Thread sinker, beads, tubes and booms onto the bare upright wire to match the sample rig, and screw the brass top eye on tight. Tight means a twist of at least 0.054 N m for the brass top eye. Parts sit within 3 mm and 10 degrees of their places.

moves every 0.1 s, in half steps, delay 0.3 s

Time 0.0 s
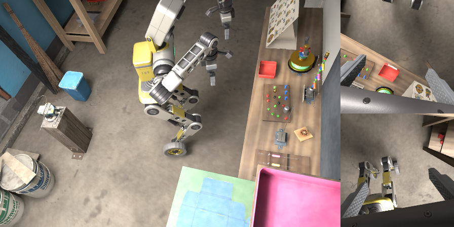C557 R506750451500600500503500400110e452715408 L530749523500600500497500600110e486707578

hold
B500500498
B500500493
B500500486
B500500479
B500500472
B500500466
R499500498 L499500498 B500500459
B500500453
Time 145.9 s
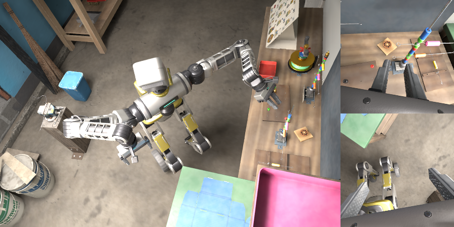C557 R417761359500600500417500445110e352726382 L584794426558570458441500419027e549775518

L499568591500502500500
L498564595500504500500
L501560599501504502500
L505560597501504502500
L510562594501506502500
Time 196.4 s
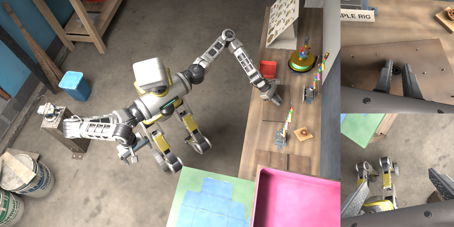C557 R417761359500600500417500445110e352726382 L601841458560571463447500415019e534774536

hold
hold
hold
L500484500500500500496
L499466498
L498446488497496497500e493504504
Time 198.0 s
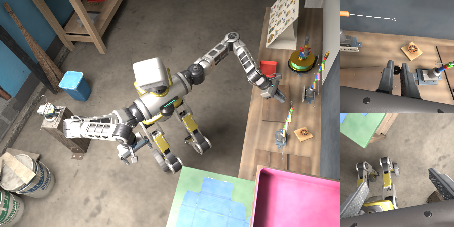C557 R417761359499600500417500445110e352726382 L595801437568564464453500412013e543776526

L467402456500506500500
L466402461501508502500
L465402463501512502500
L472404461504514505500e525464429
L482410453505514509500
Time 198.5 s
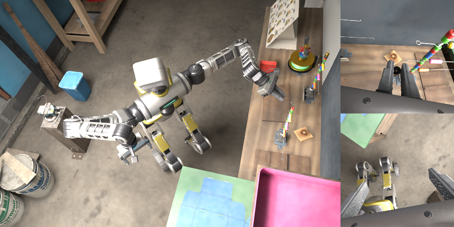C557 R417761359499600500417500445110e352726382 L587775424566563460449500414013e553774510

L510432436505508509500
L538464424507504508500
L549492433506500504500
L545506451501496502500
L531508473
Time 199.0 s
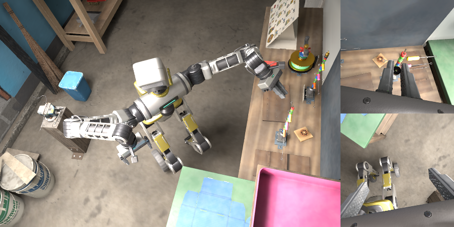C557 R417761359500600500417500445110e352727382 L586755410557570457441500420013e559764487

L517506488
hold
hold
L500500500
hold
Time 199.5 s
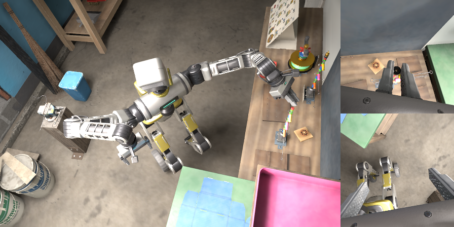C557 R417761359500600500417500445110e352727382 L593756403557571459442500419013e559763481

hold
L499506498
L499510498
L500514500
L500516500
L502518499
L500518500
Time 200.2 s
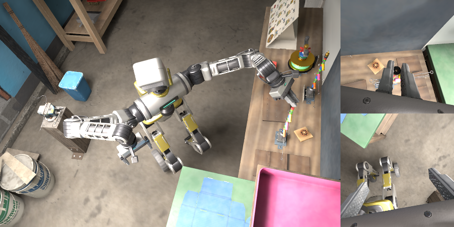C557 R417761359500600500417500445110e352727382 L592758402558571459442500419013e559764482

L500518500
L500518500
L500516500
L500510500
hold
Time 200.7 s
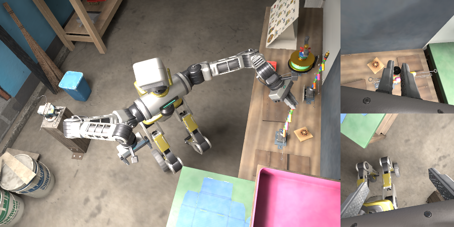C557 R417761359500600500417500445110e352727382 L593762402558571459442500419013e559766483

hold
L500500500500500500513
hold
hold
hold
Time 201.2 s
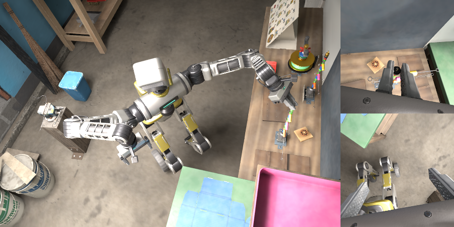C557 R417761359500600500417500445110e352727382 L593764402557571459442500419025e559767484

L497500503
L482492515
L463486527501498502500
L453490541503494503500
L456506552504486507500
L480544559506478511500
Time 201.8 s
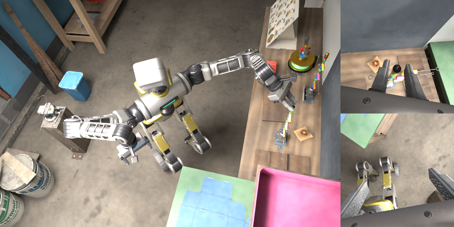C557 R417761359499600500417500445110e352727382 L590763405558571459442500418026e559766486

L504578562509470514503
L523594562509466516500
L530592558507466515500
L529586556504464513500
L528578552503464514500
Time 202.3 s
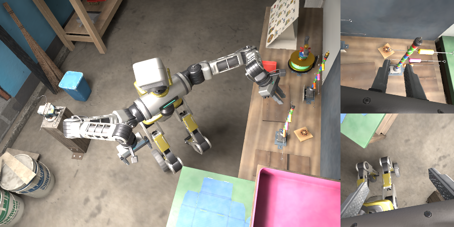C557 R417761359500600500417500445110e352727382 L585773419558577473458500409029e558771495

L527570550503464514500
L525564549502464512500
L522558547502464512500
L520552546500464513500
L517546545499464511500
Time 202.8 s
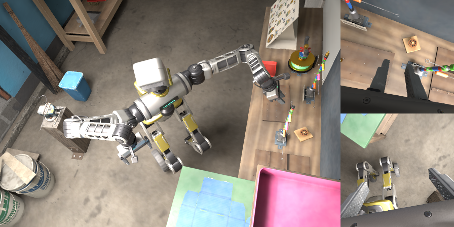C557 R417761359500600500417500445110e352727382 L592794433553585495490500400029e556775503

L515542546499464511500
L514538544497462511500
L512534542497462509500
L509532541497464509500
L509528539495464510500
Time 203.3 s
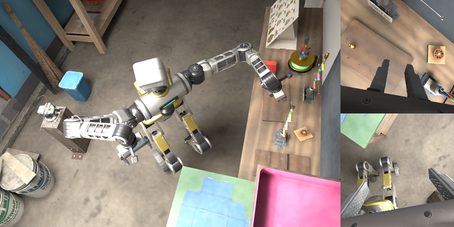C557 R417761359500600500417500445110e352727382 L597807446542590510524500403029e555777507

L509526539495464510500
L506522538494464508500
L504520537494464508500
L504518537494464508500
L503516535494462506500
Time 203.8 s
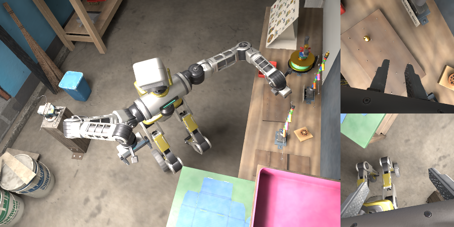C557 R417761359500600500417500445110e352727382 L600815456529594519555500417029e553778510

L501516534494462506500
L500514532492464507500
L500512532491464505500
L498510532491464505500
L497510530491464505500
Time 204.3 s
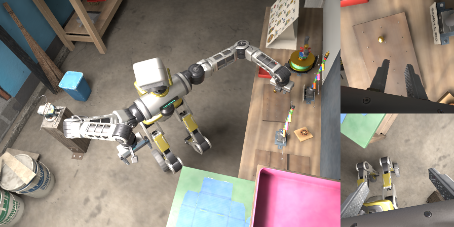C557 R417761359500600500417500445110e352727382 L601820466515597521580500440029e552777514

L499510528491464503500
L497510524491464503500
L496510525491462503500
L495512523490462501500
L496514520490464501500
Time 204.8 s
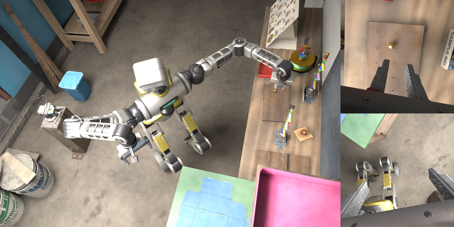C557 R417761359500600500417500445110e352727382 L600823474505599516596500471029e549777519

L495516516490464501500
L496520514489464499500e486502521
L497528511489466497500e486504521
L498536507489470499500e487502519
L497540505491476499500e490500514
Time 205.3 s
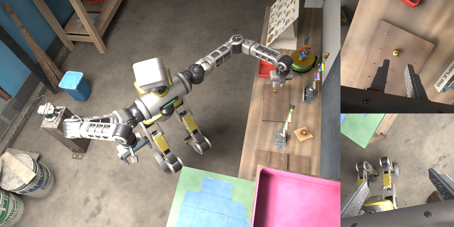C557 R417761359500600500417500445110e352727382 L599826479500600507600500505029e545776524

L498526501496486499500
hold
L500500500
hold
L500502500
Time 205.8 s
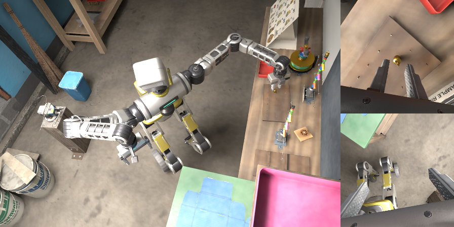C557 R417761359500600500417500445110e352727382 L599834480500600500597500526029e543776527

L500516500500496500500
L500532500500492500500
L500538500
L500534500
L500520500
L500508500
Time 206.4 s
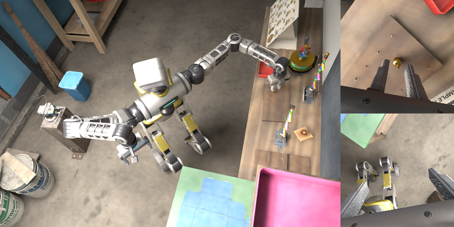C557 R417761359500600500417500445110e352727382 L599839481500600500596500529029e543776526

hold
hold
L500500500500500500495
hold
L500500500500500500495
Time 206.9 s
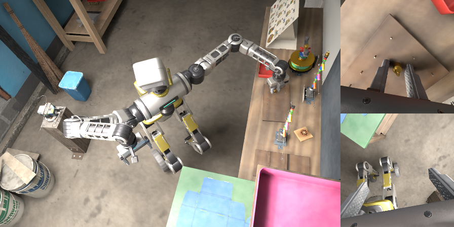C557 R417761359500600500417500445110e352726382 L599842481500600500596500529029e544776526

hold
L500500500500500500495
hold
L500500500500500500495
hold
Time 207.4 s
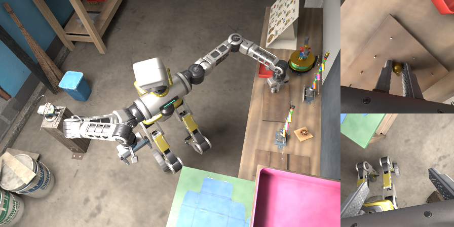C557 R417761359500600500417500445110e352726382 L599842481500600500596500529016e544776526

L500500500500500500495
hold
L500500500500500500504
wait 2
R500498500 L500498500
R500490500e500490500 L500490500e500492500
R500480500e500478500 L500480500e500480500
R500470500e500466500 L500470500e500466500
R500460500e500460500 L500460500e500460500
R500450500e503456501 L499450498e500456500
R500450500e503456501 L500448500e498458501
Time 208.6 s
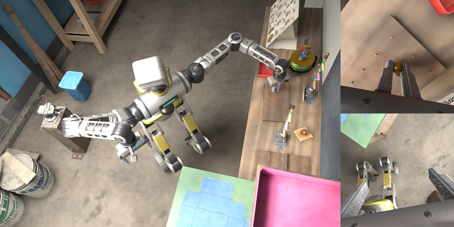C557 R417757359500600500417500445110e352722382 L599838481500600500596500529015e544772526

R500452500e503456501 L500452500e498460501
R500456500e500458500 L500456500e500460500
R500458500e500458500 L500458500e500458500
R500462500e500460500 L500462500e500458500
R500462500e500460500 L500464500e500460500
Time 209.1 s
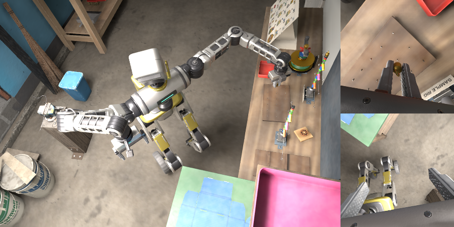C557 R417744359500600500417500445110e353711382 L599825481500600500596500529015e543761526

R500460500e500460500 L500460500e500460500
R500460500e500460500 L500458500e500458500
R500460500e500460500 L500458500e500460500
R500460500e500460500 L500462500e500460500
R500460500e500460500 L500460500e500460500
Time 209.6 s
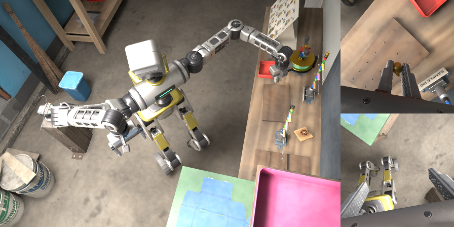C557 R417734359500600500417500445110e353700382 L599815481500600500596500529015e543750526

R500462500e499460498 L500462500e500460500
R500458500e500458500 L500458500e500458500
R500460500e500458500 L500460500e500458500
R500458500e500458500 L500458500e500458500
R500458500e500458500 L500456500e500458500
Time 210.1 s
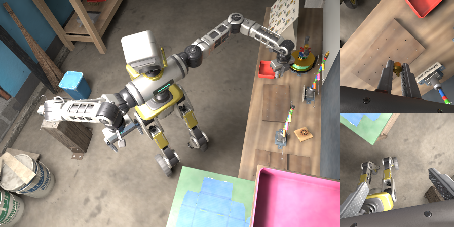C557 R417723359500600500417500445110e353689382 L599804481500600500596500529015e543739526

R500458500e500458500 L500456500e500458500
R500460500e500460500 L500462500e500458500
R500468500e497462499 L500468500e502460499
R500478500e497470497 L500478500e502466499
Re497484499
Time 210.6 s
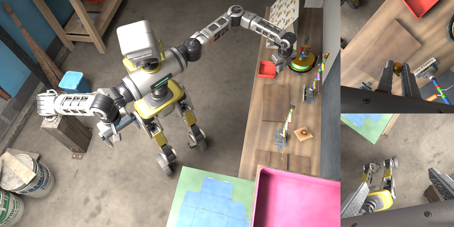C557 R417712359500600500417500445110e353678382 L599793481500600500596500529015e543728526

R500498500
L500498500
hold
hold
L501480491499510498500
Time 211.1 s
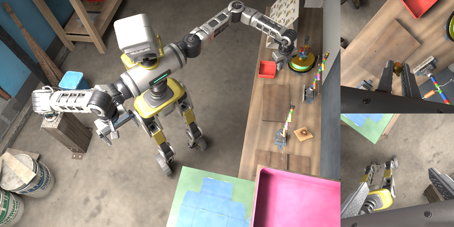C557 R417709359499600500417500445110e352674382 L599790481500600500596500529015e544723526

L503462478499520498500
L500462456497528499500
L494472437496534501500
L485480423496536501500
L474482416497536499500
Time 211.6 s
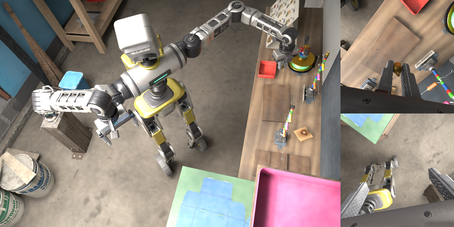C557 R417709359500600500417500445110e352674382 L599784476501600499599499517015e545724524

L465480413497536499500
L458476411496536501500
L455470409496536501500
L454466412498536501500
L453462415498536501500
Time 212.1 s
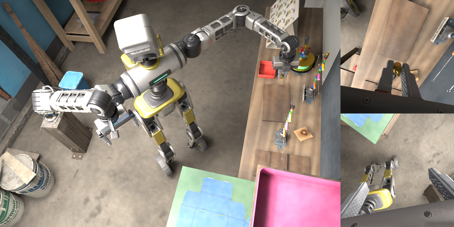C557 R417709359500600500417500445110e352674382 L591778454500600496599500483015e551725516

L455458416498536501500
Re498500501 L461456420500536500500e523490437
L468454422500538500500
L478452427500536500500
L490454432500536500500
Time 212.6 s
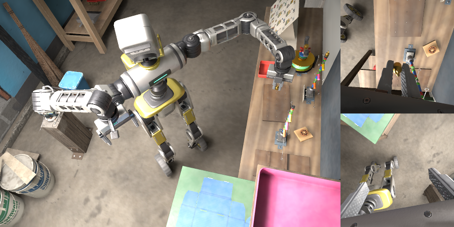C557 R417709359499600500417500445110e352674382 L579768431498600495588499452015e557725501

L506458435502536499500
L520462439503536497500
L538468443503536495500
L553476451503534495500
L558490464503528495500
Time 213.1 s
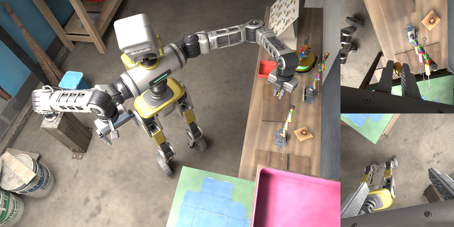C557 R417709359499600500417500445110e352674382 L578756413497600498566500425015e560721481

L551500477501520496500
L535504486499512496500
L519502494499506498500
hold
hold
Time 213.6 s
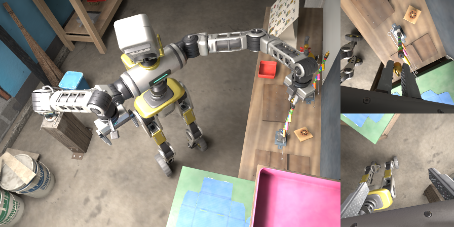C557 R417709359500600500417500445110e352674382 L590754404500600499547500412015e559718466

hold
L503522501
L503540501
L501538502
L500522500
hold
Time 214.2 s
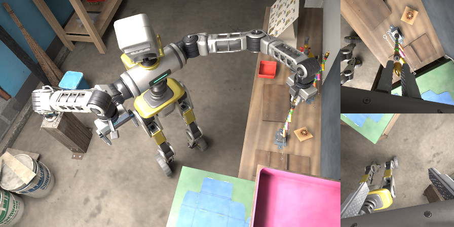C557 R417709359500600500417500445110e352674382 L591756403500600499546499411015e559720466

hold
hold
hold
L502502499
L502504499500508500500
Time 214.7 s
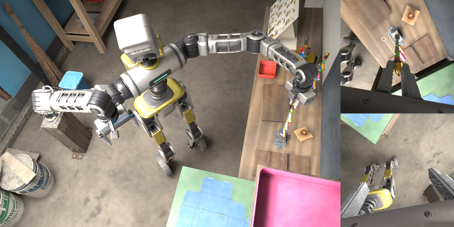C557 R417709359500600500417500445110e352674382 L591761404500600499547500411015e559721467

L502504499500542500500
L502502499499578498500
L502502499499598498500
L502502499500602500500
L502502499500602500500
L502502499500602500500
